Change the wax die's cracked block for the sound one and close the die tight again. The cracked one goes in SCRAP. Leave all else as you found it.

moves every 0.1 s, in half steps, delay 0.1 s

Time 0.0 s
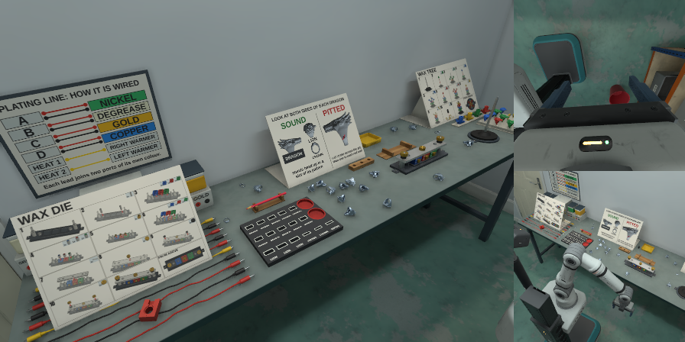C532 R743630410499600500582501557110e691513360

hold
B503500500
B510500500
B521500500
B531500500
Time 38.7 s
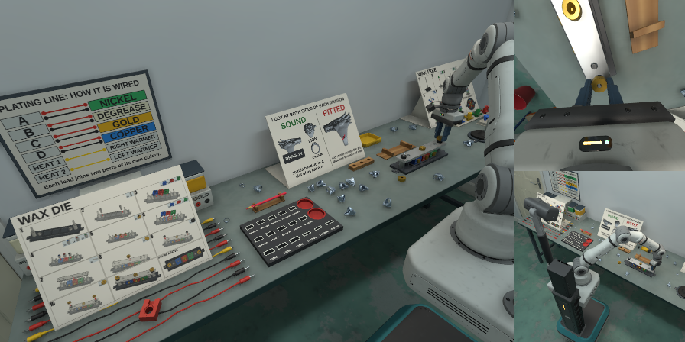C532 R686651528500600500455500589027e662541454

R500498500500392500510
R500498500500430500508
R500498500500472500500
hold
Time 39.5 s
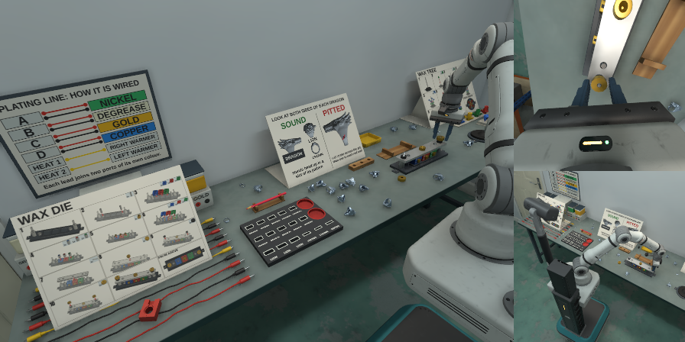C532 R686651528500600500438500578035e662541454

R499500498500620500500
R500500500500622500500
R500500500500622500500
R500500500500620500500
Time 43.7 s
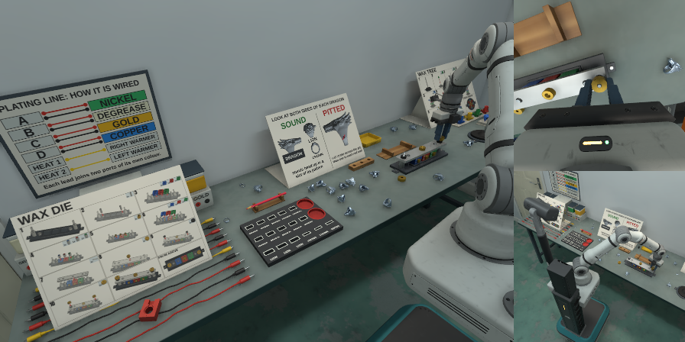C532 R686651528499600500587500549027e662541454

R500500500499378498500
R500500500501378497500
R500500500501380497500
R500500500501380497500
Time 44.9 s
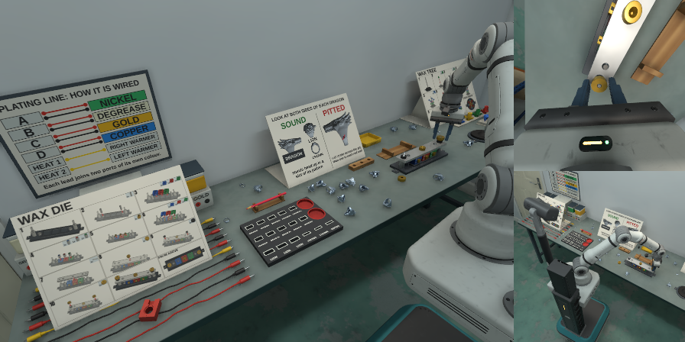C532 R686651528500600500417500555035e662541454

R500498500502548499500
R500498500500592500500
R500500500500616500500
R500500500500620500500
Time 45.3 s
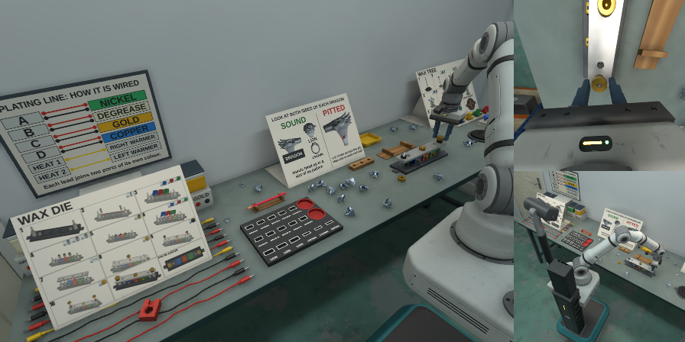C532 R686650528500600500456500590035e662541453

R500500500501620502500
R500500500501620502500
R500500500500620500500
R500500500500620500500
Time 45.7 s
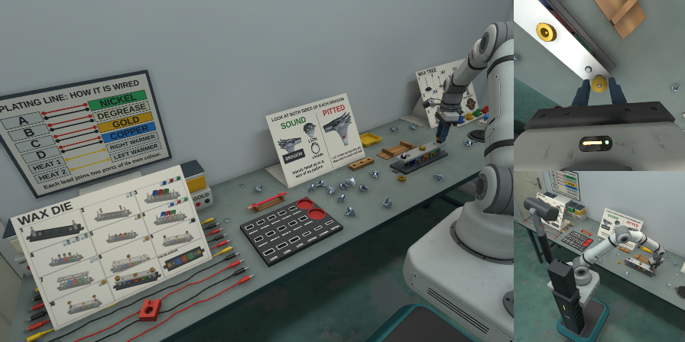C532 R686650528500600500539500592035e662541453

R500500500501622502500
R500500500501622502500
R500500500500620500500
R500500500500620500500
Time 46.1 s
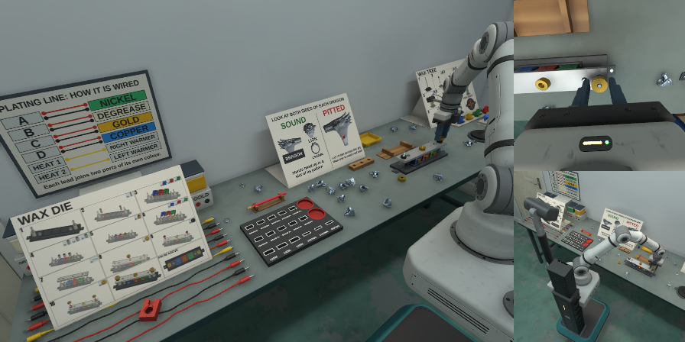C532 R686650528500600500595500531035e662541453

R500500500501620502500
R500498500501622502500
R500498500501622502500
R500500500501620502500
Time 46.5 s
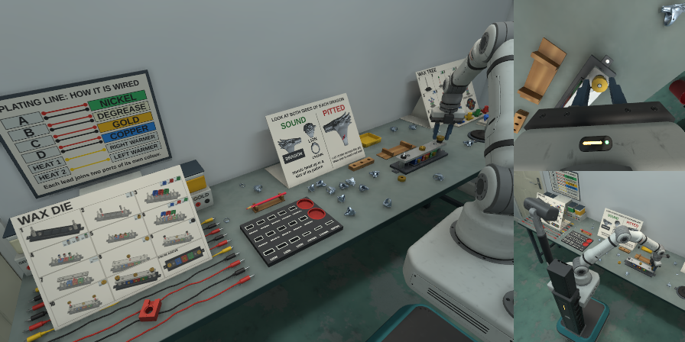C532 R686650528500600500585500448035e662541453

R500500500501620502500
R500500500500620500500
R500500500500622500500
R500500500501622502500
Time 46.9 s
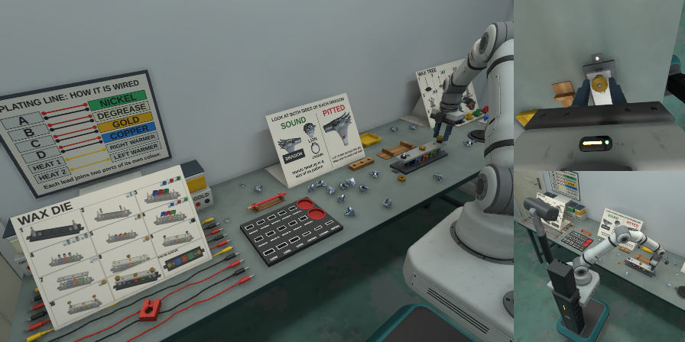C532 R686650528500600500517500401035e662541454

R500500500501620502500
R502500499501612502500
R500500500500574500500
R500498500500530500483
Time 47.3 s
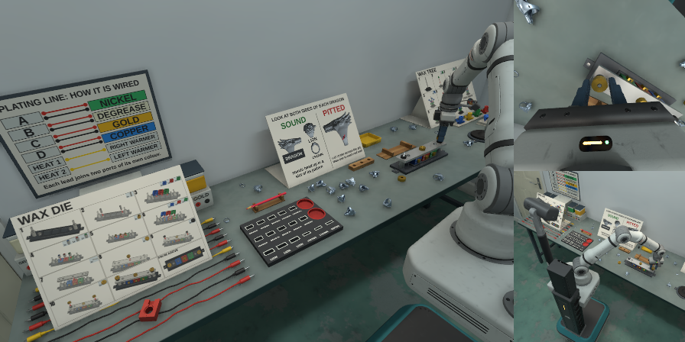C532 R686651528500600500446500416035e662541454

hold
hold
hold
R500500500500492500500
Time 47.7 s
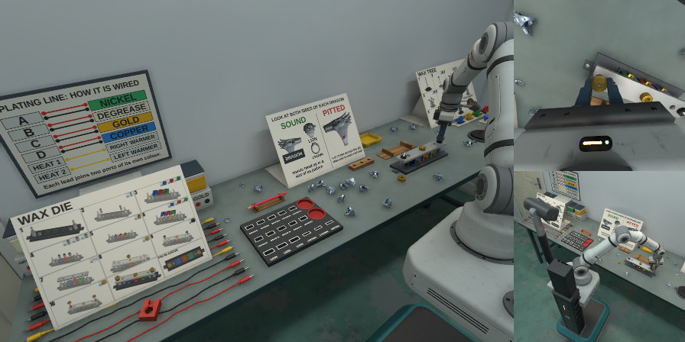C532 R686650528500600500445500417027e662541454

R500500500500452500500
R500500500500408500500
R500500500500384500500
R500500500499380498500
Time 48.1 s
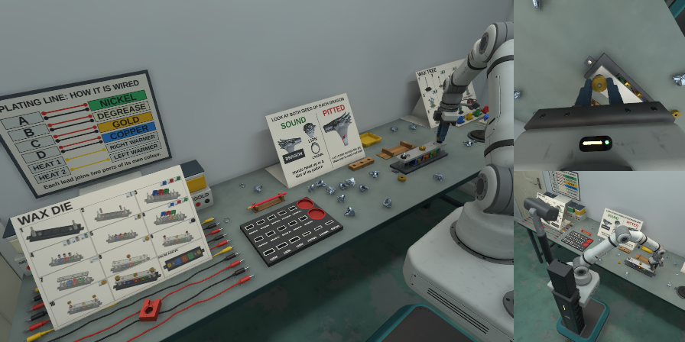C532 R686650528500600500495500400027e662541454

R500500500499380498500
R500500500499380498500
R500500500499378498500
R501500502499378498500
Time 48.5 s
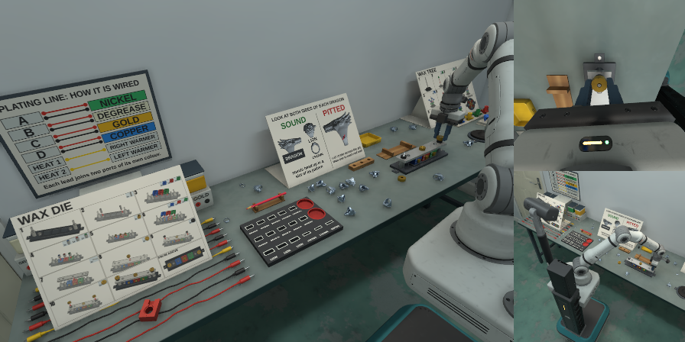C532 R686650528500600500572500430027e662541454

R501500502499380498500
R501500502499380498500
R501500502501378497500
R501500502501378497500
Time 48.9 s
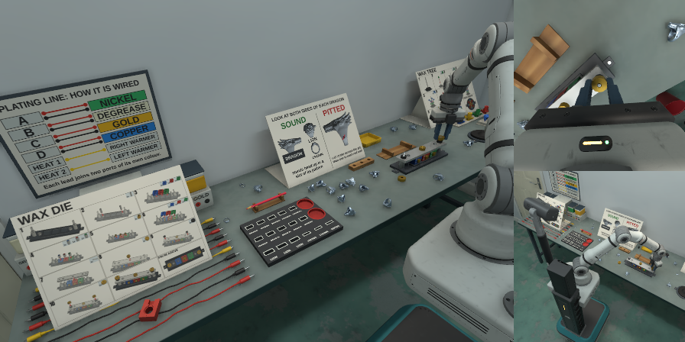C532 R686650528499600500600501509027e662541454

R501500502501380497500
R498500501501380497500
R498500501501378497500
R498500501501378497500
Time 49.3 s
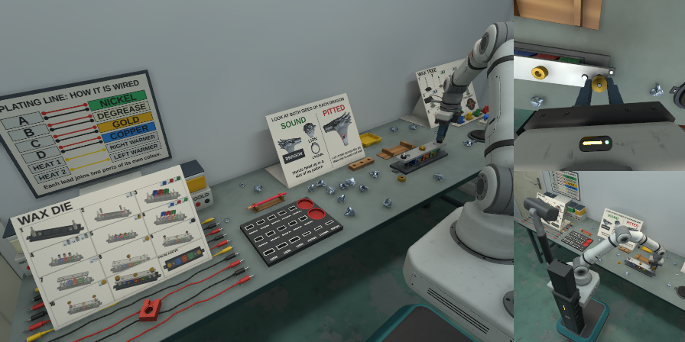C532 R686650528500600500559500581027e662541454

R498500501502380499500
R498500501500380500500
R498500501500378500500
R498500501502378499500
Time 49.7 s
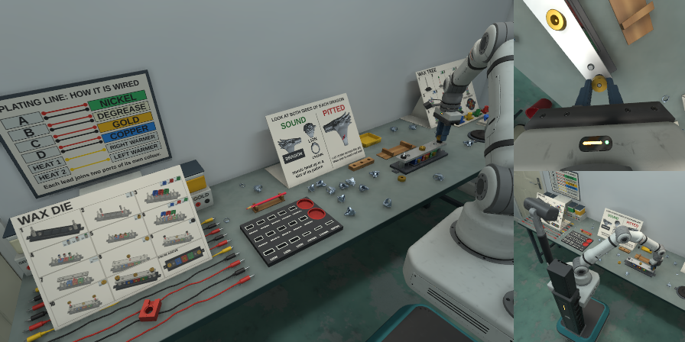C532 R686650528500600500477500597027e662541454

R498500501502380499500
R498500501500388500500
R500500500500426500500
hold
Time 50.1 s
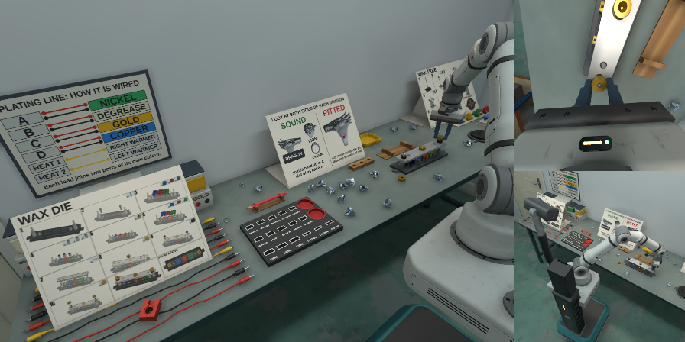C532 R686650528500600500418500557027e662541454

hold
hold
R499500498500500500510
R499500498500500500508
hold
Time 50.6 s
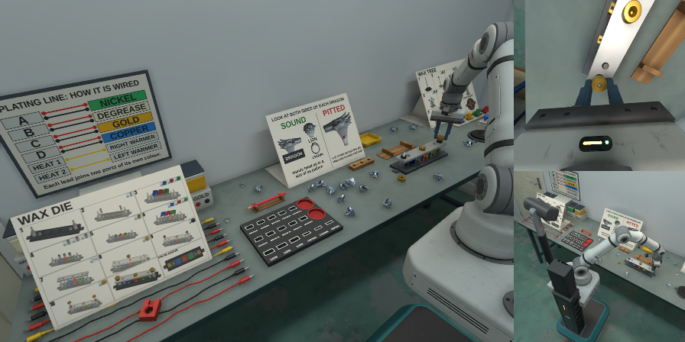C532 R686650528500600500417500555034e662541453

hold
R501498502500526500500
R500498500500570500500
R500500500500606500500
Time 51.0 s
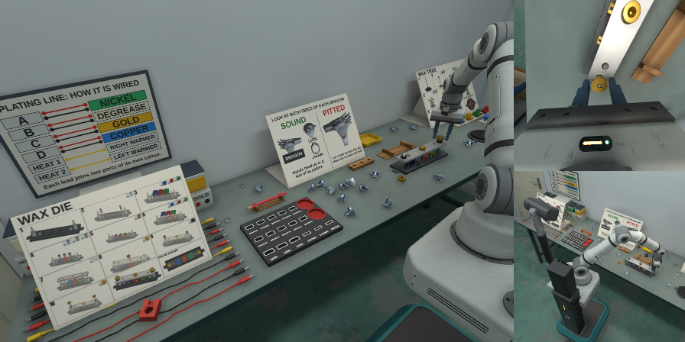C532 R686650528500600500424500565035e662541453

R500500500500618500500
R500500500500620500500
R500500500500622500500
R500500500500622500500
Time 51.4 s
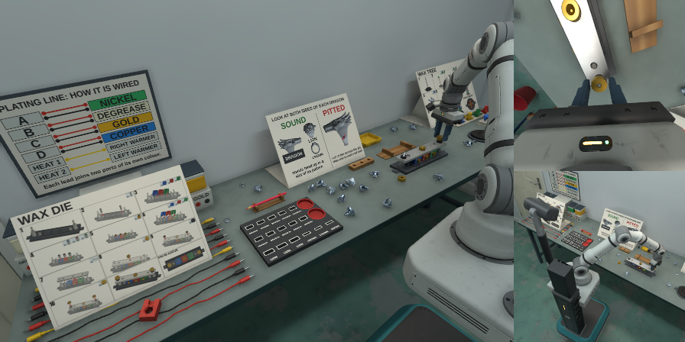C532 R686650528500600500497500600035e662541454

R500500500500620500500
R500500500500620500500
R500500500501620502500
R500500500501622502500
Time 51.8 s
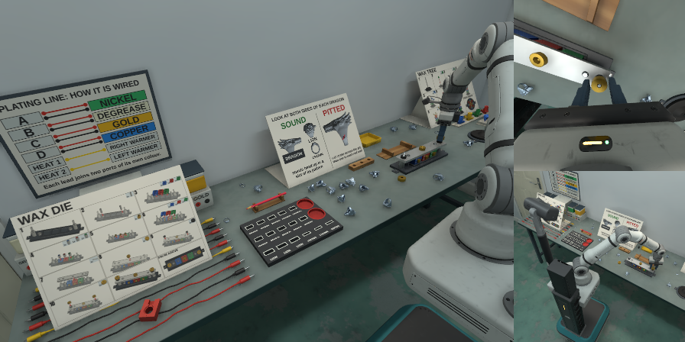C532 R686650528500600500574500568035e662541454

R500500500500622500500
R500498500500620500500
R500498500500620500500
R500500500501620502500
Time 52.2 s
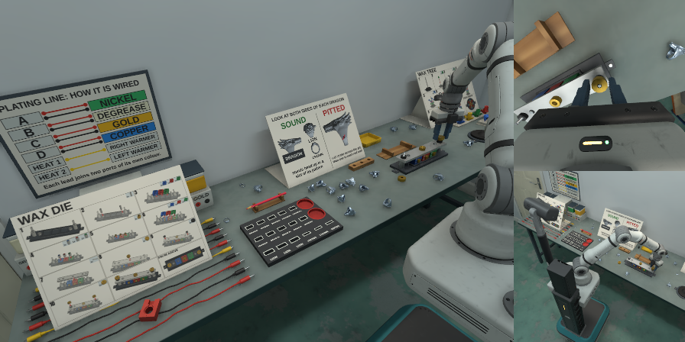C532 R686650528500600500599500489035e662541453

R500500500501622502500
R500500500500622500500
R500498500500620500500
R500500500500620500500
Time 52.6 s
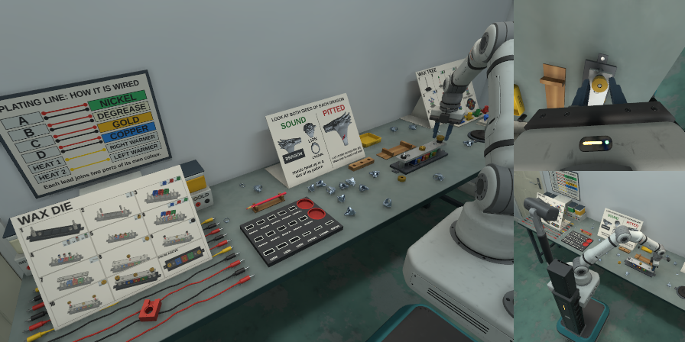C532 R686650528500600500556500417035e662541454

R499500498501620502500
R499500498501620502500
R500500500500622500500
R500500500500596500500
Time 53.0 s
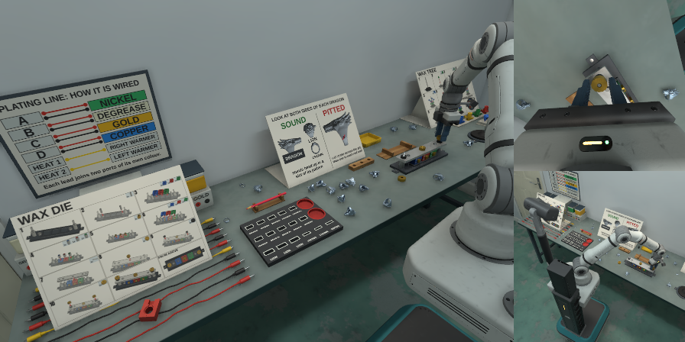C532 R686650528500600500475500403035e662541454

R500500500500550500500
R500498500500514500483
hold
R500500500
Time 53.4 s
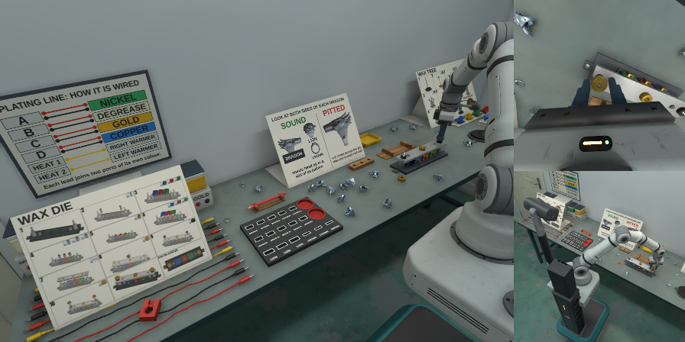C532 R686650528500600500444500417029e662541454

hold
hold
hold
R500500500500474500500
R500500500500428500500
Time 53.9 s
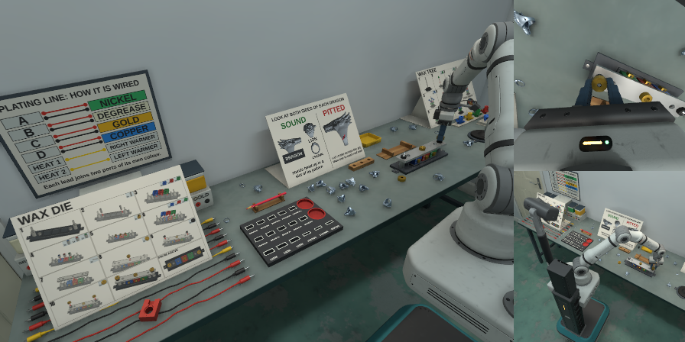C532 R686650528500600500446500416027e662541454

R500500500500394500500
R500500500500382500500
R500500500500380500500
R500498500500378500500
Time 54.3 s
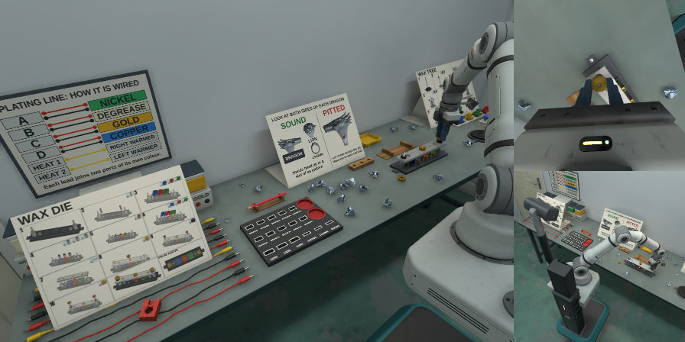C532 R686650528500600500516500401027e662541453

R500498500500378500500
R500498500500380500500
R501498502502380499500
R501498502501378497500
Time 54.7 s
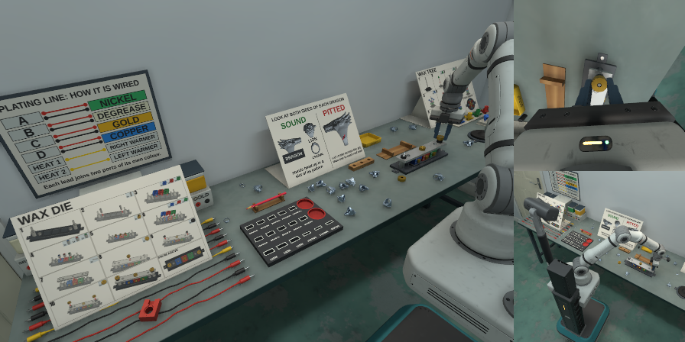C532 R686650528500600500585500447027e662541453

R501498502501378497500
R501498502500380500500
R501498502499380498500
R498498501501380497500
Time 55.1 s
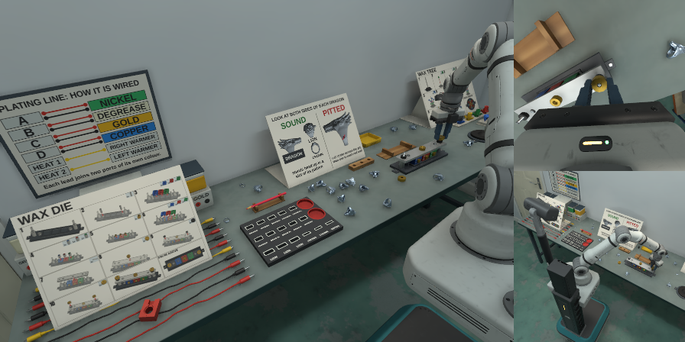C532 R686650528499600500596501529027e662541453

R498498501502378499500
R498496501502378499500
R498496501502378499500
R498496501502380499500
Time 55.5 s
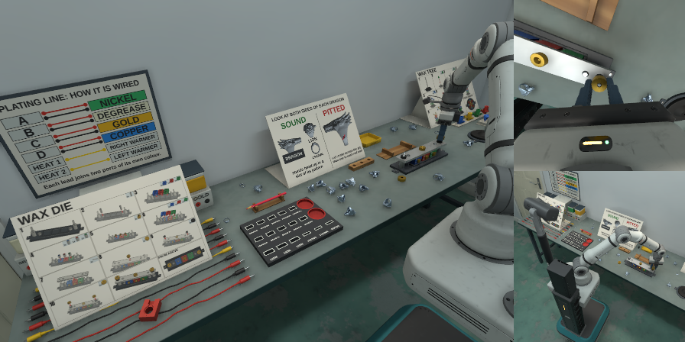C532 R686650528500600500540500592027e662541453

R498496501502380499500
R498496501502380499500
R498496501502378499500
R499496498500378500500
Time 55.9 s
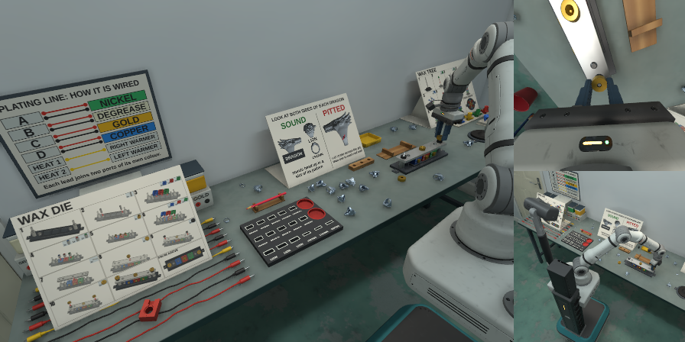C532 R686650528500600500457500590027e662541453

R500498500499404498500
R500500500500450500500
hold
hold
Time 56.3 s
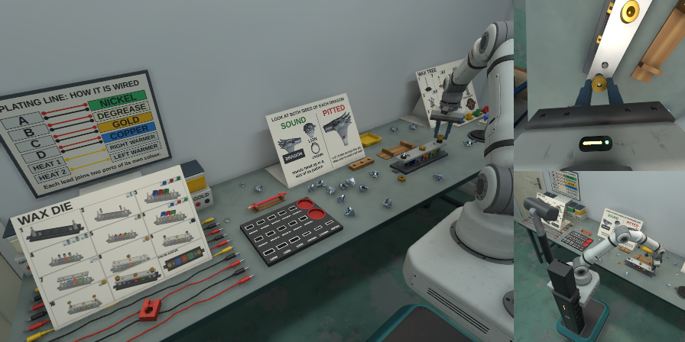C532 R686649528500600500416500555027e662541453

hold
R499478498
R504460498500502500500
R523464497500508500500
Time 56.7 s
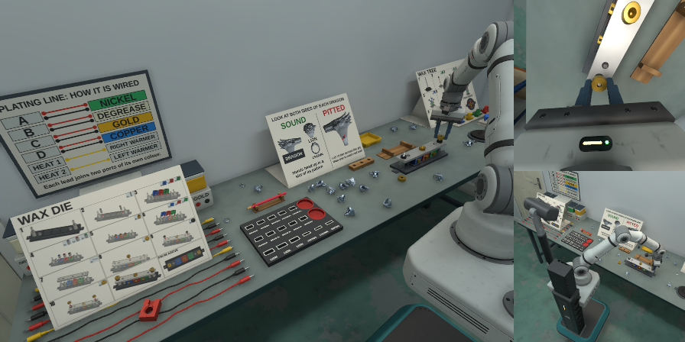C532 R686647528500600500417500555027e661539452

R546488494500514500500
R565526491500518500500
R571554490500520500500
R569572489500522500500
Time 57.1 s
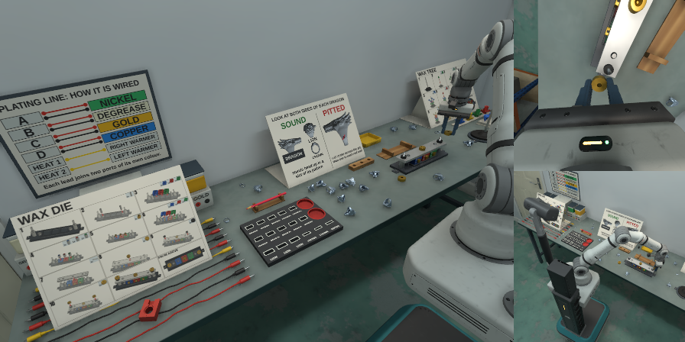C532 R696647527500600500422500563027e667542453

R562576490499520498500
R544568493501514497500
R527556495
R511540499500502500500
